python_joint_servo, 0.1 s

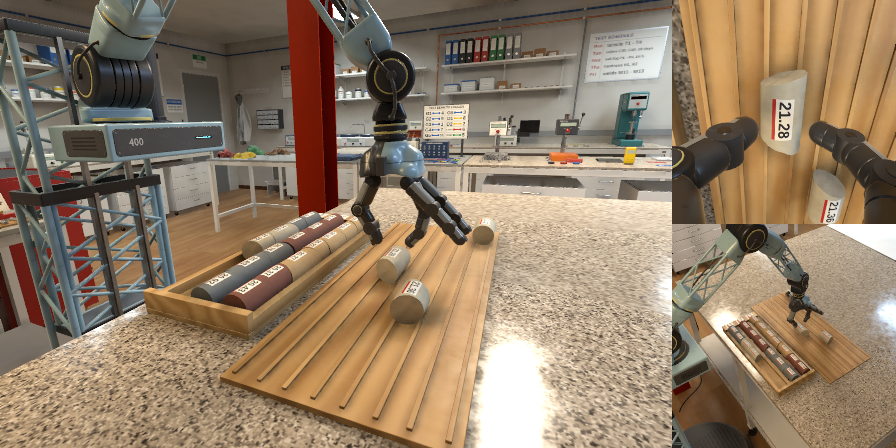R joints 11 47 17 102 -24 32 21, 743 17 89, 4 -1 -100, 100 -1 4, 43, tips 0 -34 175, 30 124 157, 0 32 178, -30 124 157. Torso joints 674. Base. Camera 931 -636 301, -41 87 -27, 91 42 -3
arm.servo_j([0.188, 0.822, 0.290, 1.774, -0.415, 0.565, 0.369])
arm.gripper.move(0.043)
arm.move_thumb(0.000, -0.034, 0.175)
arm.move_index(0.030, 0.124, 0.157)
arm.move_middle(0.000, 0.032, 0.178)
arm.move_ring(-0.030, 0.124, 0.157)
torso.move(0.674)
base.move(0.000, 0.000, 0.000)

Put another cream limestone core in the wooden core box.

arm.servo_j([0.184, 0.844, 0.280, 1.770, -0.422, 0.545, 0.370])
arm.gripper.move(0.047)
arm.move_thumb(0.000, -0.036, 0.175)
arm.move_middle(0.000, 0.034, 0.178)
